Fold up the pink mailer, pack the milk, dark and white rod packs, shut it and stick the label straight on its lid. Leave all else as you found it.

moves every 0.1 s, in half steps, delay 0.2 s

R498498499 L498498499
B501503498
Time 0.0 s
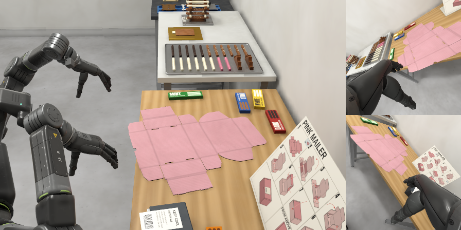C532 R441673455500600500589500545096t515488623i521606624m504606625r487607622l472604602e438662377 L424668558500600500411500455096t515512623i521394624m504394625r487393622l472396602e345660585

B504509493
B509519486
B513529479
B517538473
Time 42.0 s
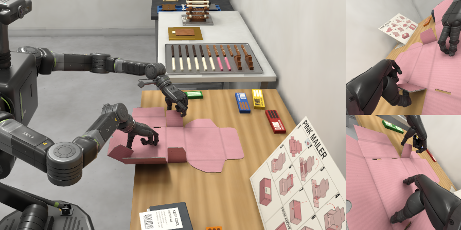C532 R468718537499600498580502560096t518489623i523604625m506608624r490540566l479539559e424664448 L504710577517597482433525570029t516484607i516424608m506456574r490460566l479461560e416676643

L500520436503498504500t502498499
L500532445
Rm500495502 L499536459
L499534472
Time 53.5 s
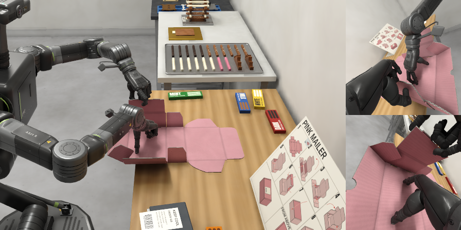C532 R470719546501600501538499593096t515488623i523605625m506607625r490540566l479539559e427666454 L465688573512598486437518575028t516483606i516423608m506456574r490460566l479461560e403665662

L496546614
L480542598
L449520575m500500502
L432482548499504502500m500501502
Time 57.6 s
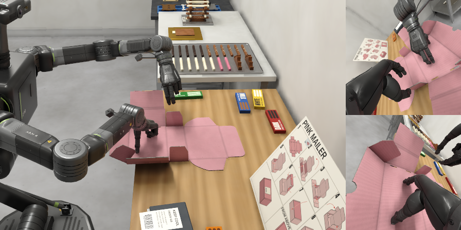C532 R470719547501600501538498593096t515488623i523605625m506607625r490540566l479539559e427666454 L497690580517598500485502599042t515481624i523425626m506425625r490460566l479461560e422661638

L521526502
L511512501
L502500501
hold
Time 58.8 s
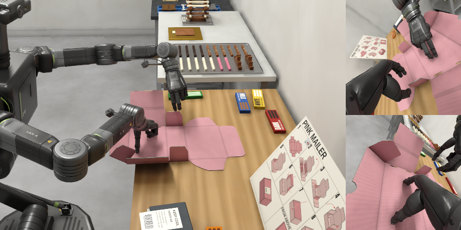C532 R470719547501600501538498593096t515488623i523605625m506607625r490540566l479539559e427666454 L501695580518598501485502599042t515481624i523425626m506424625r490460566l479461560e424663635

Rm500494502
hold
L498502499t500496500i500504500m500504500
L500516500t500495500i500505500m500505500
L500532500i500506500m500505500
L502540501t500496500i500506500m500505500
L500542500t500496500i500506500m500505500
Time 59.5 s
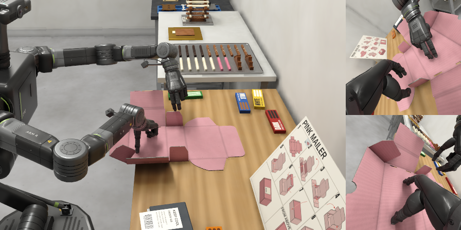C532 R470719547501600501538499593096t515488623i523605625m506607625r490540566l479539559e427666454 L502697580518598501485502599034t515478624i523429626m506428625r490460566l479461560e423664634

L500540500t500496500i500506500m500505500
L501536498t499496500i500506500m500505500e498510499
Rm501494502 L502520496t499496500i500506500m500505500e502502496
L500506496t500495500i500506500m500505500
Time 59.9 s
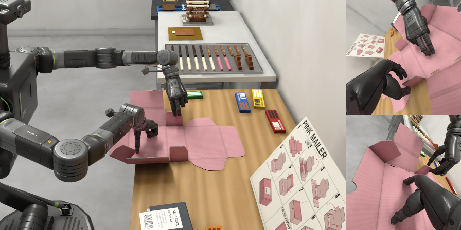C532 R470719547501600501538499593096t515488623i523605625m506607625r490540566l479539559e427666454 L502705580518598500485502599023t516474624i523436626m506434625r490460566l479461560e423668634

Lt500495500i500506500m500505500
Lt500495500i500506500m500505500
Lt500495500i500506500m500505500
Lt500495500i500506500m500505500
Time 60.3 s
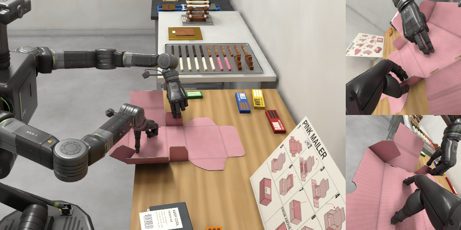C532 R470719547501600501538499593096t515488623i523605625m506607625r490540566l479539559e427666454 L502707579518598501485502599010t515467624i524444626m506441625r490460566l479461560e423668634

Lt500495500m500505500
Lt500495500m500505500
Lt501491497i499506498m500504498r500500499
Rm500493503 L496498498t503477490i496513494m499509494r500500497l500500498
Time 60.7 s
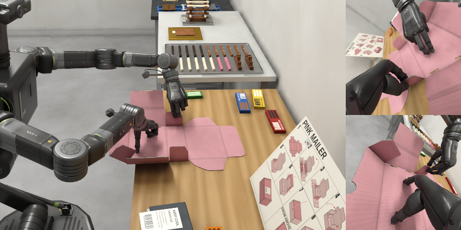C532 R470719547501600501538499593096t515488623i523605625m506607625r490540566l479539559e427666454 L502707579518598500485502599001t515463625i524448626m506447626r490460566l479461560e423668634

L484488496t505466482i494519491m499514490l501500497
L470480493t505465480i494519490m499515490r500500497
L458474494502500496500t506465481i494520490m500516491r500500497l501499497
L455478494502500492500r500500497
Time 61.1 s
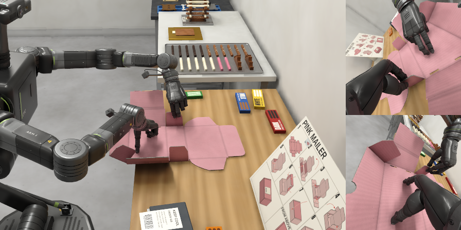C532 R470719547501600501538498593096t515488623i523605625m506606625r490540566l479539559e427666454 L500706579518598501484502599000t514461624i524450626m504448624r490460563l479461557e422668636

L457482495500500482500m500514492r500500497l500500498
L459486496501500473500r500500497l500500498
Rm498495502 L460490495502502467500
Rm497495502 L460492495501502464500m499513493r500499498l500499498
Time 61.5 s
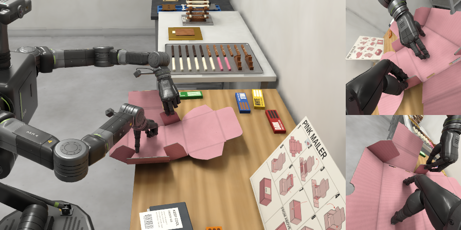C532 R470718547501600501537498593096t515488623i523605625m508605626r490540566l479539559e427666454 L494704579526597502484502599000t514462624i525450625m506449624r490460560l479460555e416669646

L461496493501502464500
Rm496496502 L461500493501500464500
L459502492502500467500m501513493r499499498l500499499e462508538
Rm496496502 L456506493502500471500
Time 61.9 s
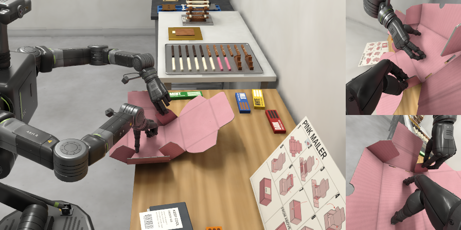C532 R470718547501600501537498593096t515488623i523605625m508605626r490540566l479539559e427666454 L488703578549587503485504599000t513462624i525451625m504449624r491459558l479459552e408672655

Rm496497502 L456512493500502482500
Rm495497502 L455518492500502491500t508464480i492520490r500498499l500499499
L455524494500502496500
L460528495
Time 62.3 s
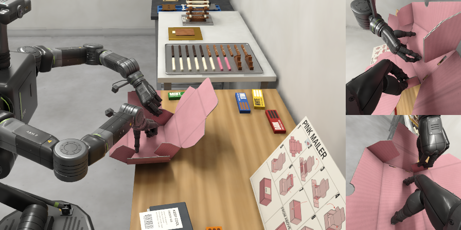C532 R469718547501600501536498593096t515488623i523605625m507605626r490540566l479539559e427666454 L480705578564577504486506599000t513461624i525451625m505449624r490458556l478458551e401674661

L473526495
Rm495497501 L487522495501500503500
Lt510464481i492521489m500512494
Rm496498501 L496512498
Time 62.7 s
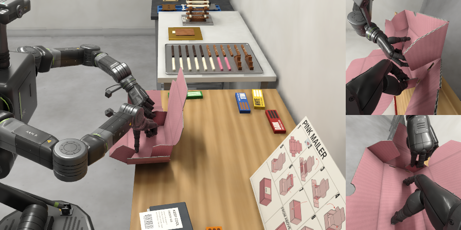C532 R469718547501600501536498593096t515488623i523605625m507606626r490540566l479539559e427666454 L476708577565576504487507599000t512461624i525450626m505449624r490457556l478458551e398676662

hold
hold
Rm496497502 L496512500500498504500
L493514501500496504500t512464480i493522489
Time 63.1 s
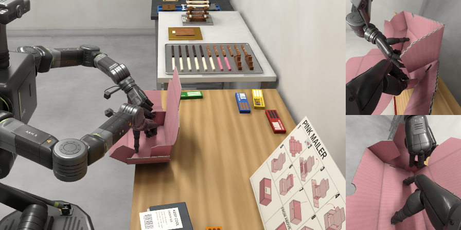C532 R469719547501600501536499593096t515488623i523605625m506606625r490540566l479539559e427666454 L475709577565575504486506599000t511461624i524451625m502449623r490457556l478458551e398677662

L489516499502496505500
L489514499501496507500
Rm496497503
L496508500500498504500
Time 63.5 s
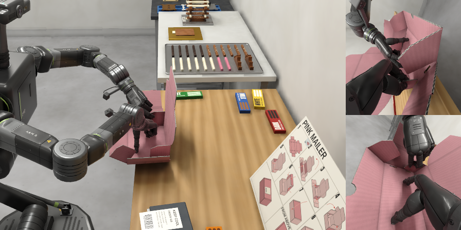C532 R469719547501600501536499593096t515488623i523605625m506606625r490540566l479539559e427666454 L474710577565576506485506599000t511462624i523451625m502449623r490457556l478458551e398677662

hold
hold
Rt500503501i500497501m498496501 L498506499499500506500
R500522491t500508502i500491501m500492500
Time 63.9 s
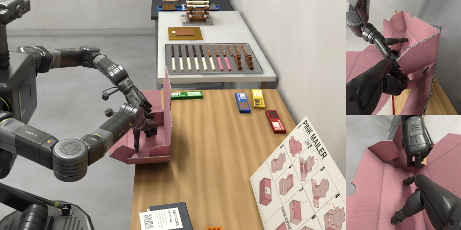C532 R469718547501600501536498593096t515488623i523605625m506606626r490540566l479539559e427666454 L473710577564576506483506598000t511462624i523451625m502449623r490457556l478458551e398678662

R501510489t500512501i500488500m500488500 L498506499501498507500t513463479i494522488
R499492486t500511501i500490500m499487501
R496468482t500512500i500489500m499486501 L498506499
R493442478t500510500i500488500m500487501
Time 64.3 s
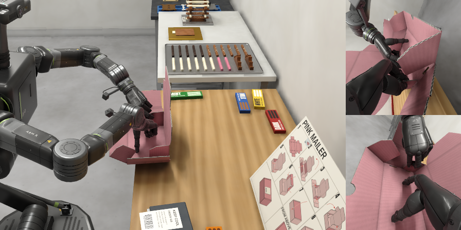C532 R469718546500600499537501593083t515499625i523593625m507601625r490540566l479539559e427666454 L473710577562578506483506598000t511462624i523451625m502449624r490457556l478458551e398677662

R493412478t500511500i500489500m500488500e497450485
R494396477498500499500t500512500i500489500m500488500e495444484
R493388471499498497500t500510500i500495500m500488500e491444479
R487394466498494495500t500503500i500495500m500495500e485452474
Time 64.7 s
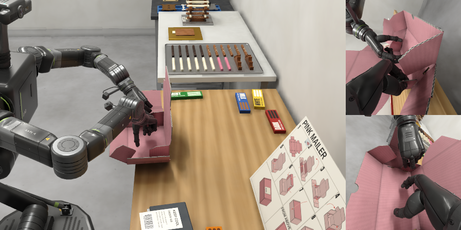C532 R469707543499600497537503593059t515509625i523581626m506586626r490540566l479539559e426658451 L474710577562578506483506598000t511461624i523451625m502449624r490457556l478458551e398677662

R477416454500486487500t500502500i500498500m500495500
R467444446500478479500t500504499i500497499m500497499 Lt514463479i494523487m503513493
R461472441500474475500t501520496i499490498m500489497r500500498l500500498
R462482444498472474500t500501500i500499500m500499500r500500501l501500500 Li493524487m502512494
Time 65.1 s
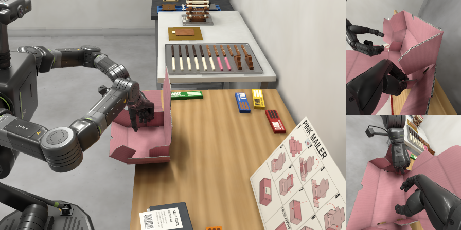C532 R466688536506600497532501595045t515516625i523576626m506577626r490540566l479539559e421651443 L474710577562578506483506598000t512461624i523451625m502449624r490457556l478458551e398677662

R461488445498472474500i501503501r500500501l500500501 Li493525486m499510495
R462488448499470472500l500500501 Lt512464480m498509496
R463492446499472472500
R465500450500474475500t500499500
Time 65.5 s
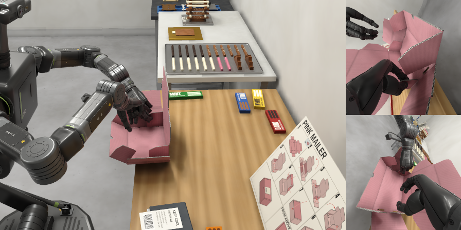C532 R459684523526596500511497599040t515519624i524575626m506575625r490540566l479539560e412652431 L473710577562578506483506598000t514461624i524450626m507448624r490457556l478458551e398677662

R477518463499482484500
R488532480 Lm499511495
R497528494
hold
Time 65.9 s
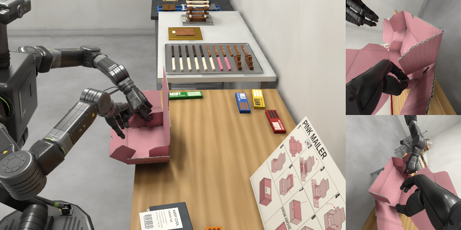C532 R455686516538592504498497600041t515518624i524575626m506575625r490540566l479539560e403656424 L473710577562578507482506598000t514461624i524450626m507448624r490457556l478458551e398677662

hold
hold
R500518500t500505500i500494500m500495500e500500500
R500538500
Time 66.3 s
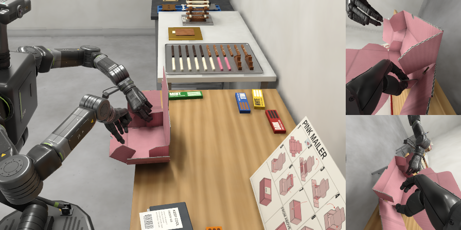C532 R455689516538593503498497600041t515518624i524575626m506575625r490540566l479539560e403656423 L473710577562578507482506598000t514461624i524450626m508449624r490457556l478458551e398677662

R500554500t500505500i500494500m500495500 Lt513464479m497510495
R500552500t500504500i500494500m500495500
R500552500t500504500i500494500m500495500
R500548500t500504500i500494500m500495500
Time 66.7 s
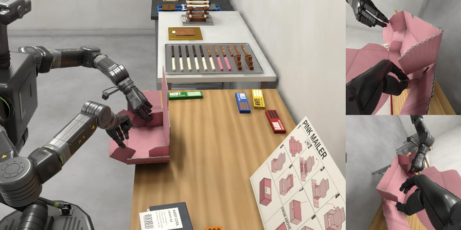C532 R455699516537593503498497600028t515524624i524567626m506568625r490540566l479539560e403659423 L473710577562578507482506598000t514461623i524450626m507448625r490457556l478458551e398677662

R498532504t500504500i500493500m500495500
R499512506t500505500i500494500m500495500
R499500506t500505500i499493500m500495500
R498498504t500505500i499493500m500495500
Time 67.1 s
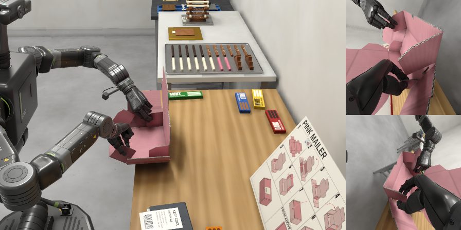C532 R455704517538593503498497600015t515530624i524559626m506562625r490540566l479539560e403662423 L473710577562578507482506598000t514461623i524450626m507448625r490457556l478458551e398677662

Rt500505500i500493500m500495500
Rt500505500i500494499m500495500
Rt500505500m500495500
Rt500505500m500494500 Lt514464479i492526485m498511494
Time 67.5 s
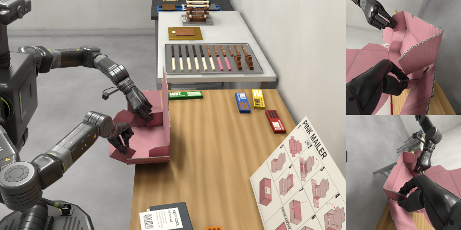C532 R455704517538593503498497600004t515535625i524552626m506556626r490540566l479539560e403662423 L473710577562578507482506598000t514461623i524450626m507448625r490457556l478458551e398677662

Rt500507498i499496499m500497499r500500499
R502498501t502520492i497489496m499492495r500500497l500500498
R513500505499500502500t504532483i495482491m499487490l501500497
R529502509500500504500t505534481i494481490m499485490r500500497
